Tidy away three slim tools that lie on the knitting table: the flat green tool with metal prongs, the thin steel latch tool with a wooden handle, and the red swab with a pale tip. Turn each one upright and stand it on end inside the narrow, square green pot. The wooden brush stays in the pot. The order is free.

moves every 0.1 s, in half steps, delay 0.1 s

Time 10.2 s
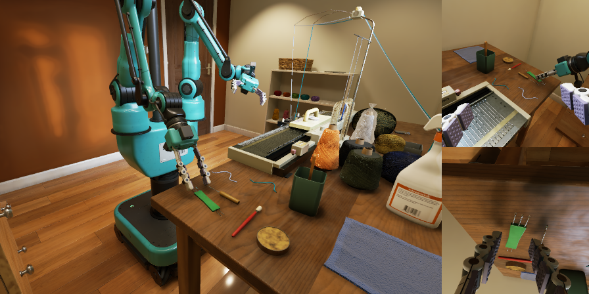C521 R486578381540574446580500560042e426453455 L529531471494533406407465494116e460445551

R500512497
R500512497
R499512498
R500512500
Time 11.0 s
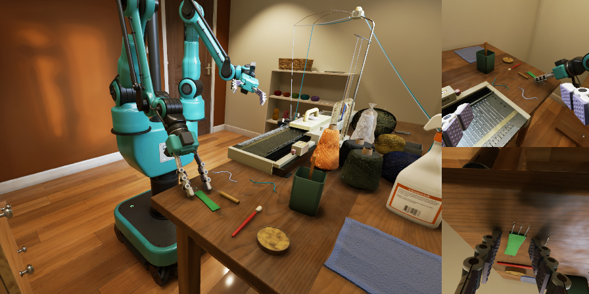C521 R487582380540574446580500560042e429456451 L529531471494533406407465494116e460445551

R500496500501500502496
hold
hold
hold
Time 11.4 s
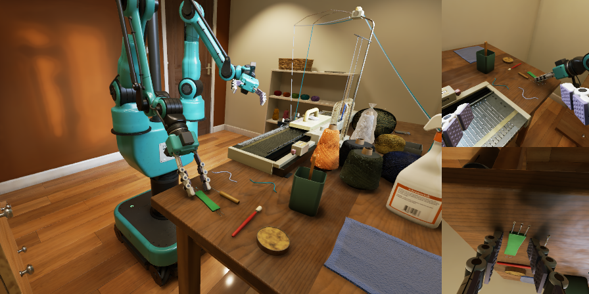C521 R487582380540574446580500560038e429456452 L529531471494533406407465494116e460445551

R498498501500500500503
R498498501500500500472
hold
hold
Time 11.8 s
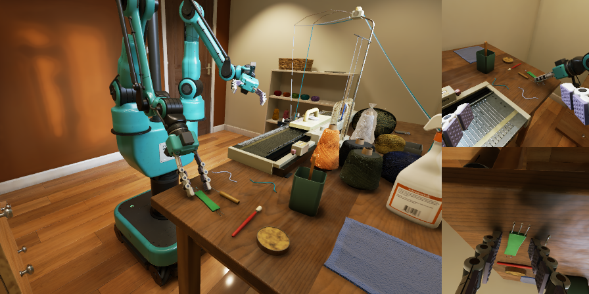C521 R487582380540574446580500559041e429456452 L529531471494533406407465494116e460445551

hold
hold
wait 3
R502470499507506489500
R505440496517514476500
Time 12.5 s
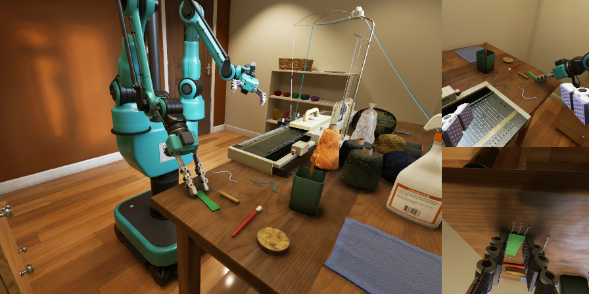C521 R487582380540574446580500560022e429456452 L529531471494533406407465494116e460445551

R512408493530524461500
R521392488539530449500
R534390481547536443500
R545398472554538442500
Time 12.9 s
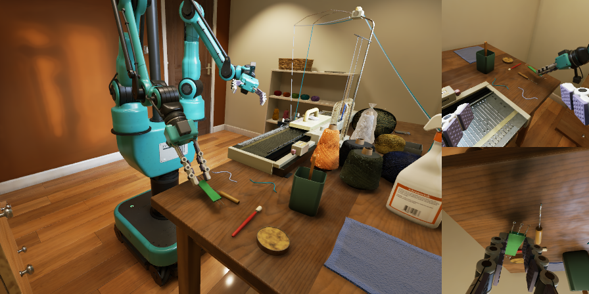C521 R489571379547574452584479549022e420450459 L529531471494532406407465494116e460445551

R554410468559538443500
R558422464565538446500
R561428462568538451500
R563434460571536454500
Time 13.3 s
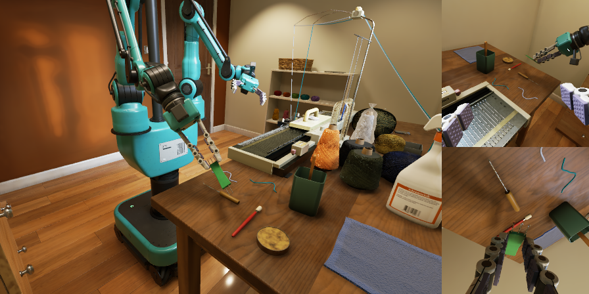C521 R496556375560571463580443519022e415448463 L529531471494532406407465494116e461445551

R563436460575536459500
R561438462577534465500
R560438463580534470500
R558438464581532474500
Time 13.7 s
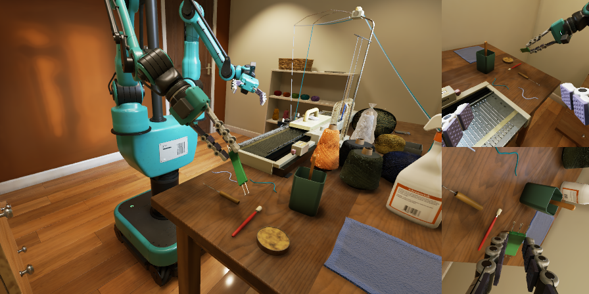C521 R507546368570569479564427476022e417450458 L529531471494533406407465494116e460445551

R560440466584530480500
R558440467583530486500
R558444470585530491500
R557448475586528496500
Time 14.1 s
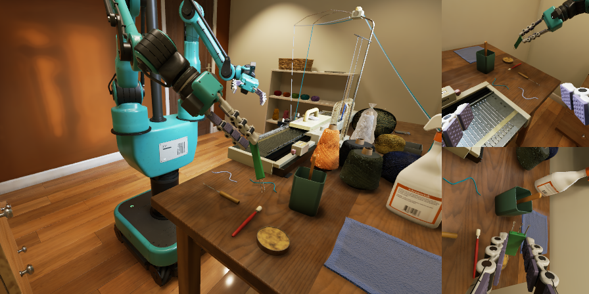C521 R516537362575566497549441435022e421455448 L529531471494533406407465494116e460445551

R556454484584526503500
R553462489578524505500
R544470498565520508500
R532480502549516507500
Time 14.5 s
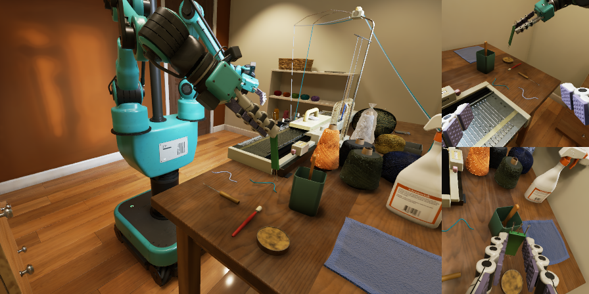C521 R525530359576563516537478410022e426462438 L529531471494533406407465494116e460445551

R519488505529510505500
hold
hold
hold
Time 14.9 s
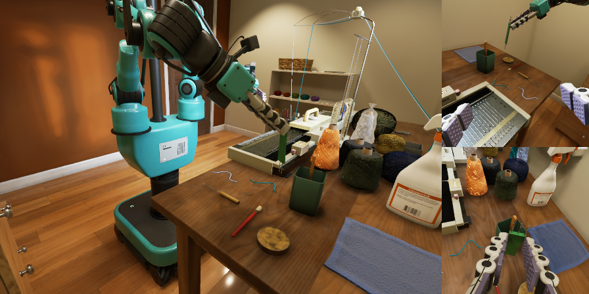C521 R530528359575561524531500405022e429466434 L529531471494533406407465494116e460445551

hold
R513496507500502500500
R530496515500504500500
R547496524500506500500
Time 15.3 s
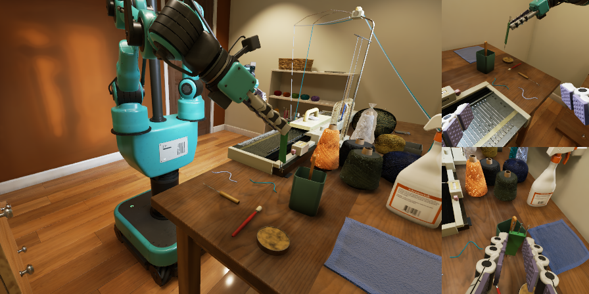C521 R530528359576561524530500405022e430467434 L529531471494533406407465494116e460445551

R559496530500508500500
R563496532499510498500
R561498528499510498500
R553506522
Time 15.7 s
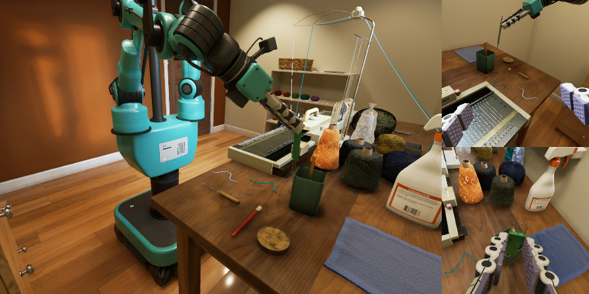C521 R540528363577561521526500403022e432466436 L529531471494533406407465494116e460445551

R541516516
R525532509500502500500
R512546506
R502562503
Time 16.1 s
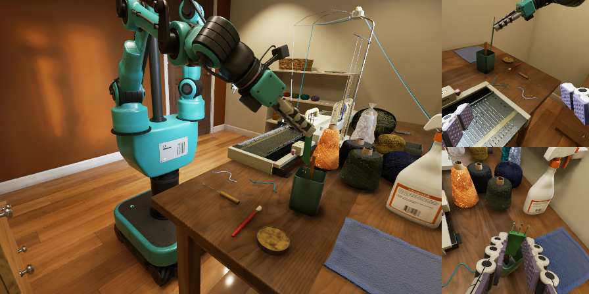C521 R547532366577561519524500403022e435467437 L529531471494533406407465494116e460445551

R500576503
R498586501
R498586501
R500578503
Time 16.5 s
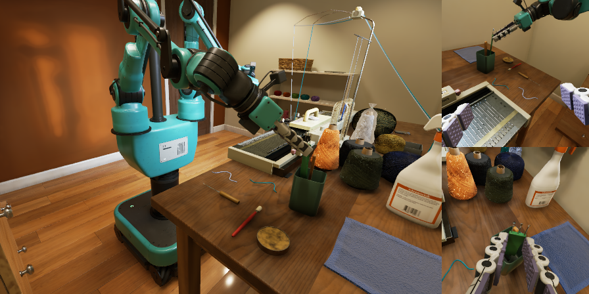C521 R547544366578560519523500403022e437470434 L529531471494533406407465494116e460445551

R500566503
R500550503
R498534501
R498518501
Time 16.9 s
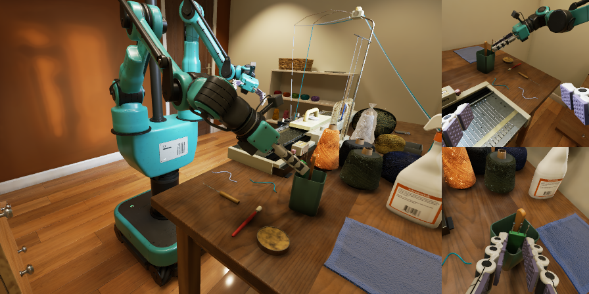C521 R547555366577560519523500403022e440474431 L529531471494533406407465494116e460445551

hold
R498500501
hold
hold
R498496501500500500510
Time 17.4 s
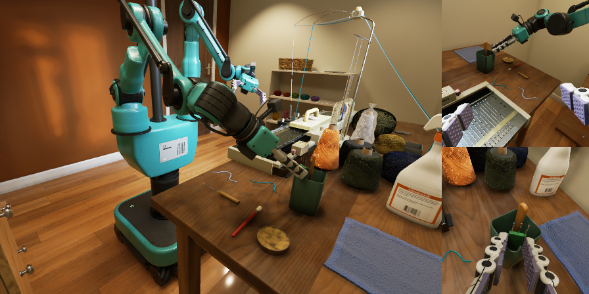C521 R547557366577561519523500403022e441475431 L529531471494533406407465494116e460445551

hold
hold
hold
R493490501
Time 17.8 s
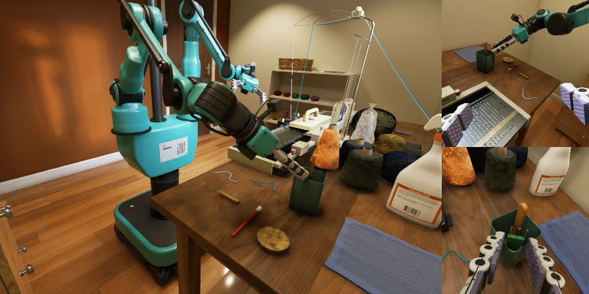C521 R547557366577561519523500403033e441475431 L529531471494533406407465494116e460445551

R482478496
R467462493
R451446490
R446440489
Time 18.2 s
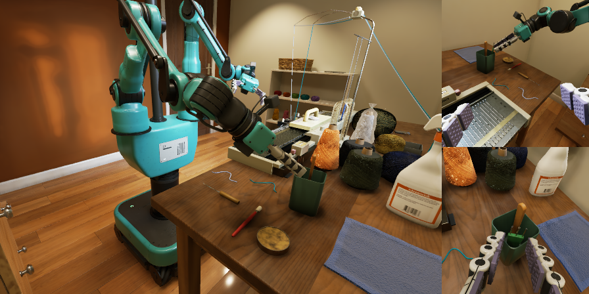C521 R544554365577561519523500403033e439474431 L529531471494533406407465494116e460445551

R447442488
R458456492
R476472496
R489486499
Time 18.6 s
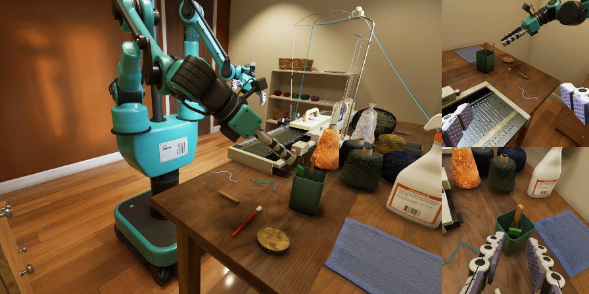C521 R536546363577561519523500403033e434469433 L529531471494533406407465494116e460445551

hold
hold
hold
R485500510486494498500
R471502518472490497500
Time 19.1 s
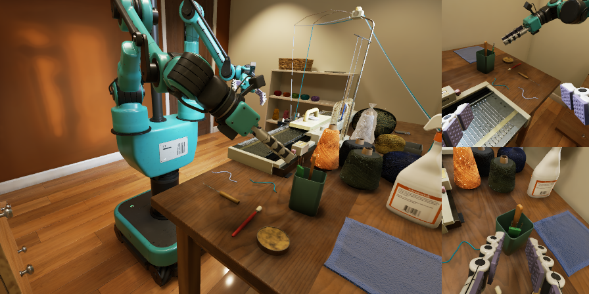C521 R535545363577561519523500403033e433468434 L529531471494533406407465494116e460445551

R452508530452482494500
R441510539439476494503
R435516544428472496500
R435520544423468500500
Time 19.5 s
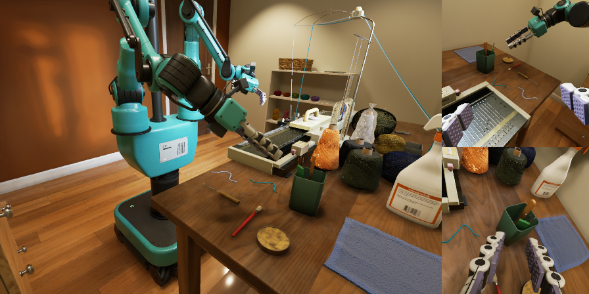C521 R528547367578562510532475409033e429463439 L529531471494533406407465494116e460445551

R437522542421466504500
R438524541422466508500
R438524541422466511500
R440524540422464514503
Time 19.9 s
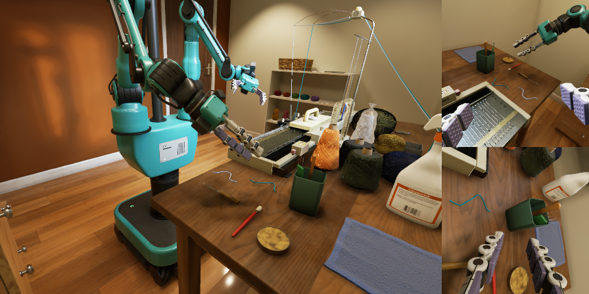C521 R518551374576565497547441435036e423456448 L529531471494533406407465494116e460445551

R440526540422464518500
R441526539423462522500
R440526537426462525500
R440526537428462529500
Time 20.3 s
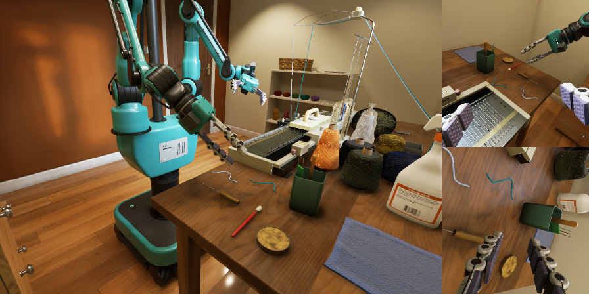C521 R509555380572567483563426475039e419451456 L529531471494533406407465494116e460445551

R441526539431460532500
R441526539432460536504
R443526537433458538500
R445528533435458541505
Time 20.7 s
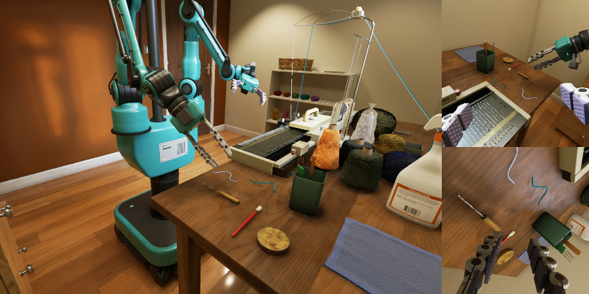C521 R500560386565570471576437518042e416449463 L529531471494533406407465494116e460445551

R451534531438458544500
R455538528442458546500
R466544519446458545500
R476548511453462544500
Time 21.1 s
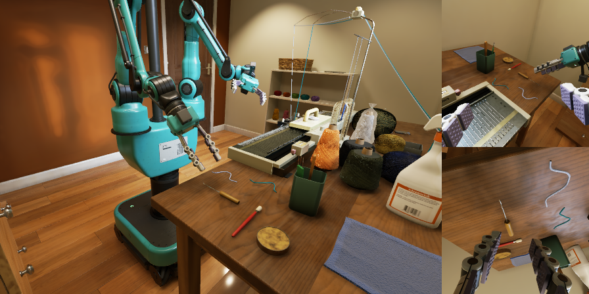C521 R492566391557572460578468554044e415448466 L529531471494533406407465494116e460445551

R487546503461468538500
R494538499472476530500
R499524498484484518500
hold
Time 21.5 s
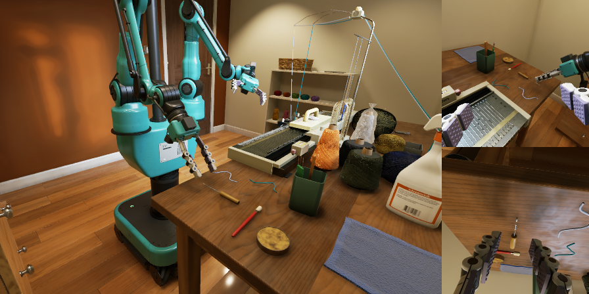C521 R490574391549574454571497571044e421450462 L529531471494533406407465494116e460445551

R498502501498498504500
hold
hold
hold
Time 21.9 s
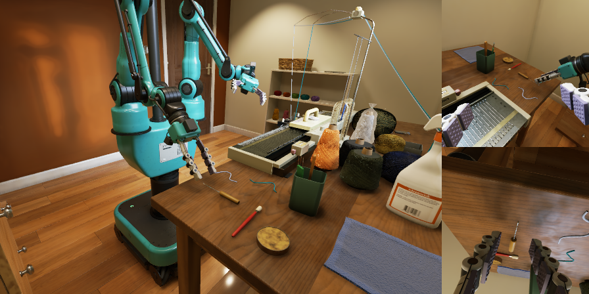C521 R490575391548574454569500572044e422451461 L529531471494533406407465494116e460445551

R503514495500496500480
R509530488500492500476
R509540485500492500500
R507538489500494500500
R502524496
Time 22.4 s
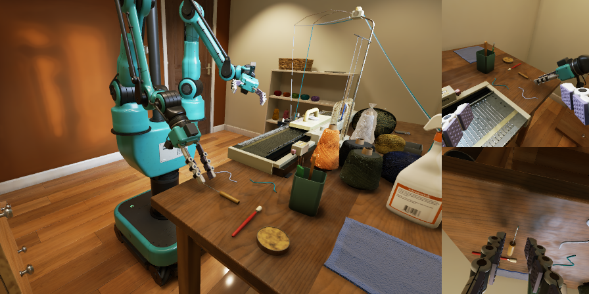C521 R491579390550574455567500574020e426453456 L529531471494533406407465494116e460445551

hold
hold
R498498501500500500480
hold
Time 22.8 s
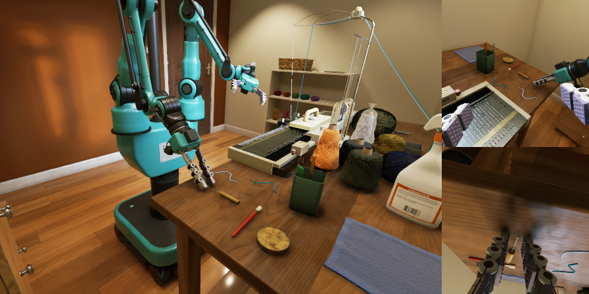C521 R492582389550574456566500575020e428455453 L529531471494533406407465494116e460445551

hold
hold
hold
hold
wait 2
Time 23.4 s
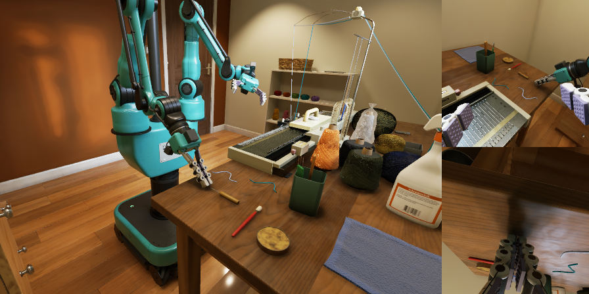C521 R491582389550574456566500575001e428455453 L529531471494533406407465494116e460445551

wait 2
R500480500491492507500
R503462500481484518500
R508440501468472528500
R515426503459464538500
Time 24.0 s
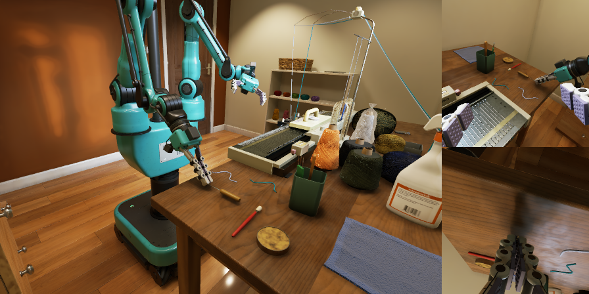C521 R492579389548575454562508578001e427454455 L529531471494533406407465494116e460445551

R525420503452460546500
R537420504451458551500
R549422504451456554500
R559426507453456557500
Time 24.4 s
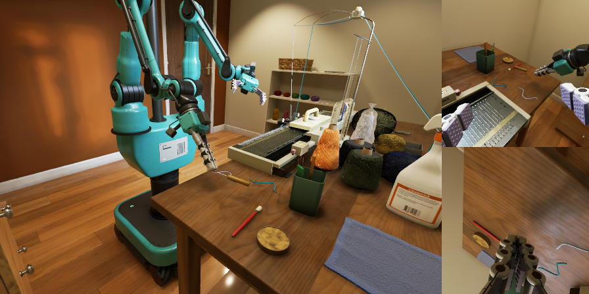C521 R496567389540574446538541583001e421449466 L529531471494533406407465494116e460445551

R569432507456456560500
R576438509460456562500
R584442510462456565500
R590446511466458567500
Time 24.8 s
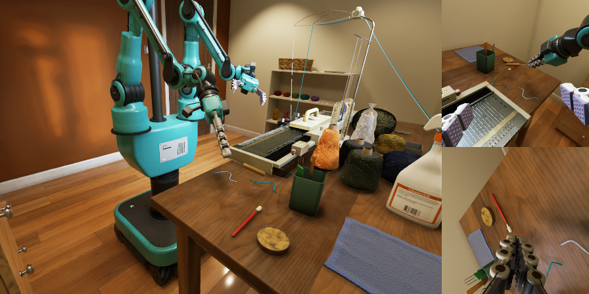C521 R507557390530572437499566575001e421448471 L529531471494533406407465494116e460445551

R597446513469458568500
R601446512473458569500
R604444512477458571500
R608442514479460573500
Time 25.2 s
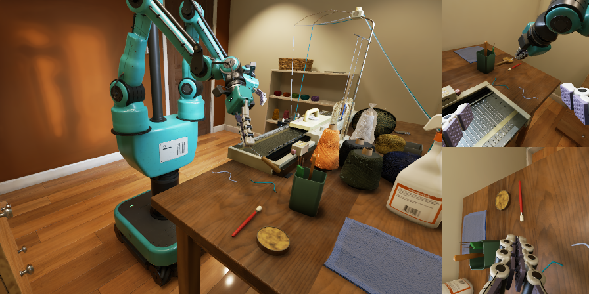C521 R523549392518570431457568559001e429450471 L529531471494533406407465494116e460445551

R614440515483460575500
R619436515485460575500
R626432515491462576500
R630430512494462576500
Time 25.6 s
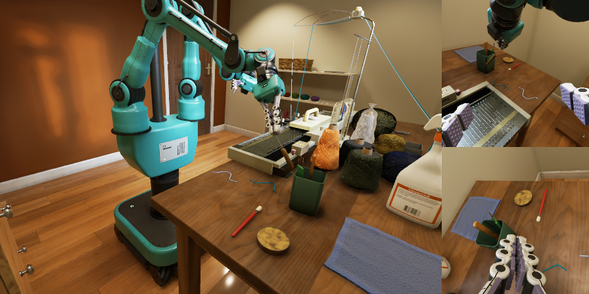C521 R541539394504568427421547539001e443457470 L529531471494533406407465494116e460445551

R625432506497464571500
R614434499501466566500
R586446486502474552500
R557458475501482537500
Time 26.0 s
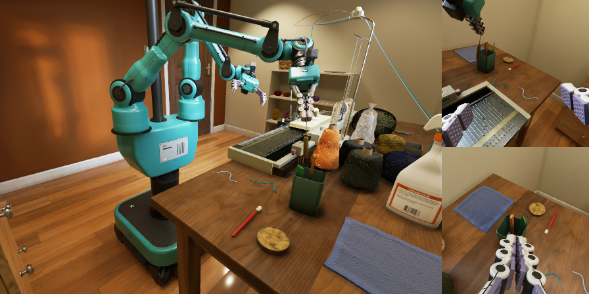C521 R562529395491567427403511522001e462471469 L529531471494533406407465494116e460445551

R527474476
R508486484499494508500
hold
R499496498
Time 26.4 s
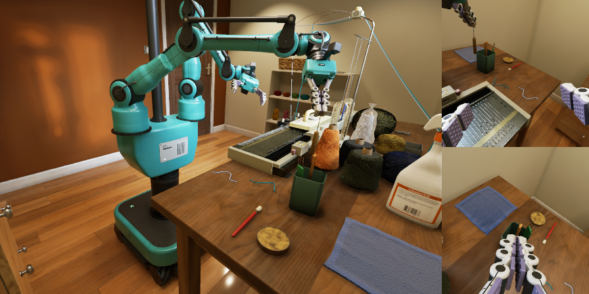C521 R567525392487566426401499516001e471483466 L529531471494533406407465494116e460445551

hold
hold
R495498484
R490496465
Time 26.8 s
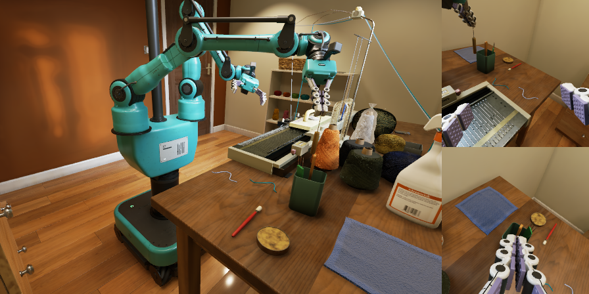C521 R567525392487566426401498516001e471483466 L529531471494532406407465494116e460445551

R488498443
R485498430
R485502430
R487508439
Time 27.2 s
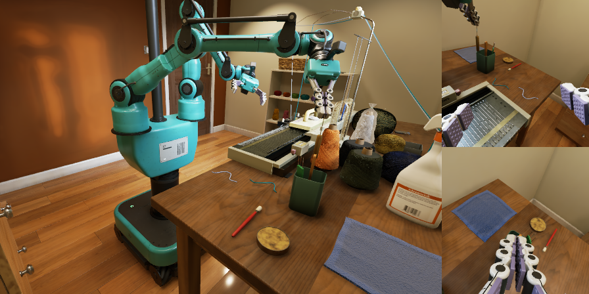C521 R566525384487566426401498516001e471485463 L529531471494533406407465494116e460445551

R491520456
R495536474499498498500
R496556488
R496574495
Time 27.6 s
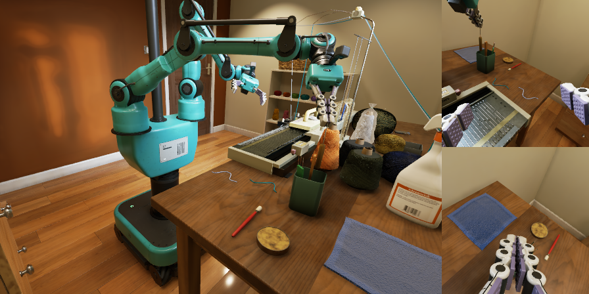C521 R565530377488566426401499515001e471486460 L529531471494533406407465494116e460445551

R496588498
R497594500
R497588500
R496576501
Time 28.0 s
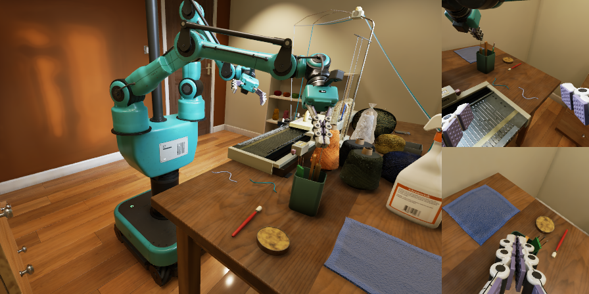C521 R565544376488565425401499515001e472487459 L529531471494533406407465494116e460445551

R496558501
R496540501
R497522500
hold
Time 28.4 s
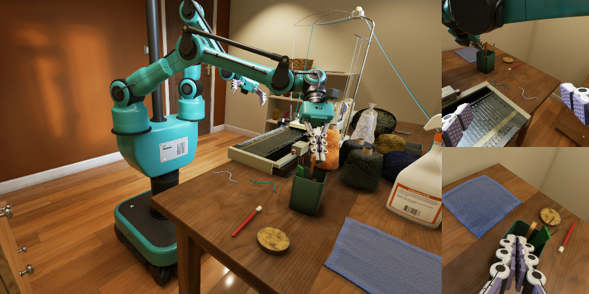C521 R564553376488566426401499515001e473490459 L529531471494533406407465494116e460445551

hold
hold
hold
R498496501500500500510
R498496501500500500507
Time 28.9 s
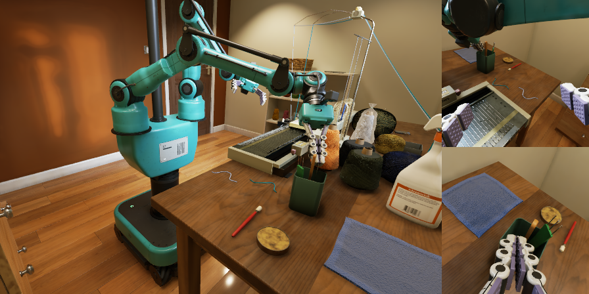C521 R564554376488566426401499515001e473490458 L529531471494533406407465494116e460445551

hold
R497498500
R497490505
R500478516
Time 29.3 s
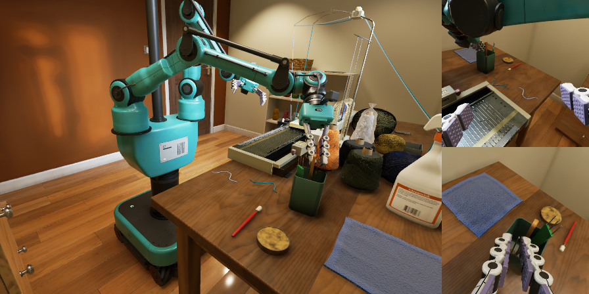C521 R565554376488566426401499515013e474490458 L529531471494533406407465494116e460445551

R502460532
R506444546
R505436552
R507438551
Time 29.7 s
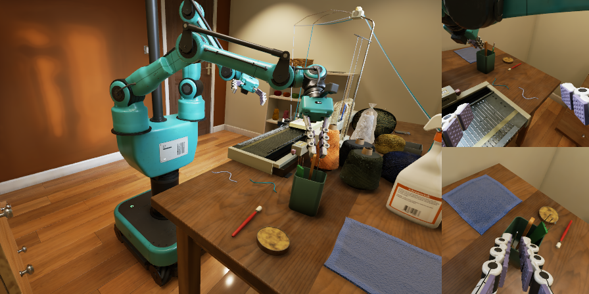C521 R565549381488566426401499515013e473488460 L529531471494532406407465494116e460445551

R504452538
R502470522
hold
hold
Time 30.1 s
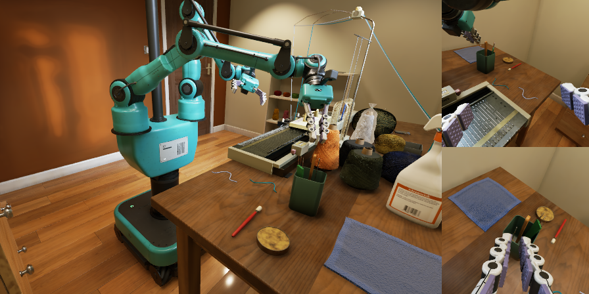C521 R566542387488566426401499515013e472485464 L529531471494532406407465494116e460445551

hold
hold
hold
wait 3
R478498485499498486500
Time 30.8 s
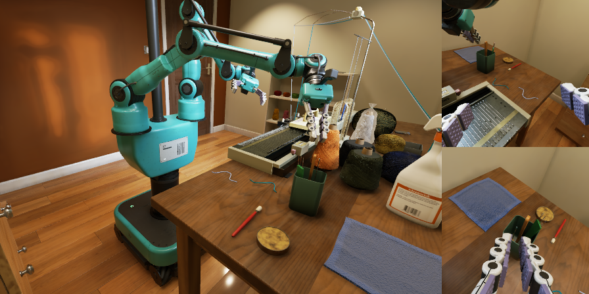C521 R566542387488566426401499515013e472485464 L529531471494533406407465494116e460445551

R454500470499496470503
R421500455502494450500
R396498452506494434505
R375494458513492423500
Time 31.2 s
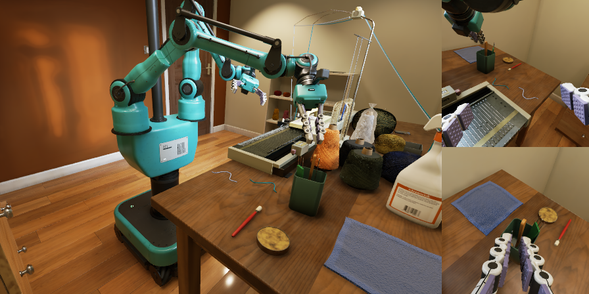C521 R561542383498566425402511513015e464475463 L529531471494532406407465494116e460445551

R366488469521492420505
R360484481532492421500
R359482489540492425503
R366488486549492430500
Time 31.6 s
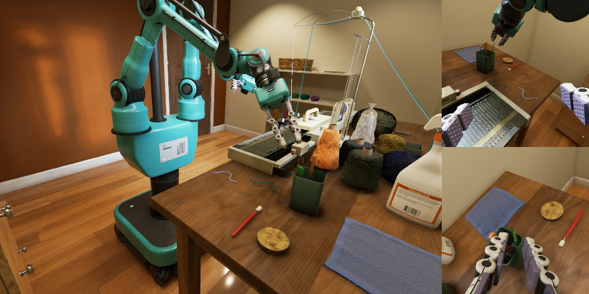C521 R542542377530568433414550512023e438455465 L529531471494532406407465494116e460445551

R377496477557494437504
R393508462563494445500
R410520444571494451504
R427536427576492460500
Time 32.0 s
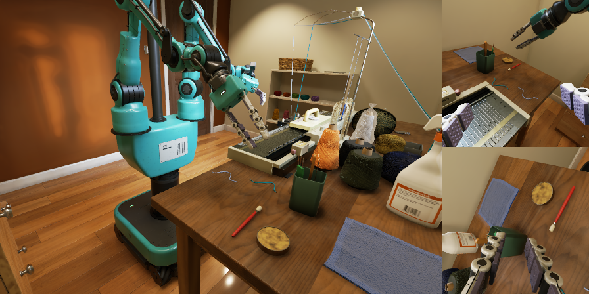C521 R521542374556569455436571528030e419449466 L529531471494532406407465494116e461445551

R442548411579492468504
R457562397582492478500
R466574389584492490503
R473584389582492501500
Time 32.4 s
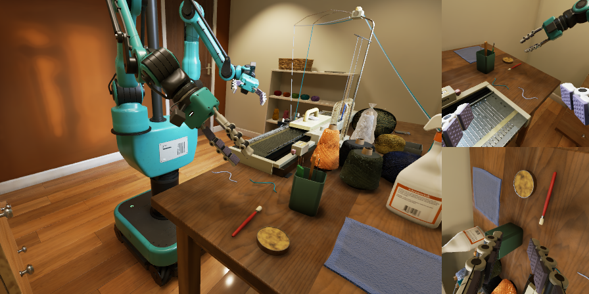C521 R511549361571569487448564556039e421455448 L529531471494533406407465494116e460445551

R479588396583492511500
R484590416577492520500
R490586436569494527500
R496574462555496528500
